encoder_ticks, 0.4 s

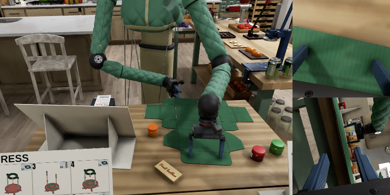R joints 36 0 -127 93 -64 -83 19, 291 319 780, 77 64 0, 0 0 100, 44. L joints 12 33 -5 86 26 -75 21, 774 565 798, 34 11 -93, 31 -95 0, 110. Torso joints 873. Base. Camera 1483 617 1449, -80 -35 -49, -40 92 -2
2452,2052,600,3103,1324,1099,2259,44,2179,2423,1991,3021,2344,1195,2281,110,873,0,0,2048

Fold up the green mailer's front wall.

2453,2052,601,3104,1325,1100,2259,44,2174,2421,1990,3018,2348,1192,2281,110,872,0,0,2048
